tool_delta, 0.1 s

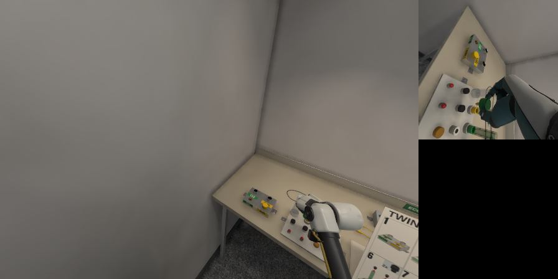R 416 602 417, 42 88 22, -46 0 89, 12, tips 16 29 124, 16 66 125, 6 45 62, -10 43 56, -22 42 51. Base. Camera 719, 0 49 87, 100 0 0

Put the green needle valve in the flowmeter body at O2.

R519551487494500489488t500513496i502487496m500500500r500500500l500500500
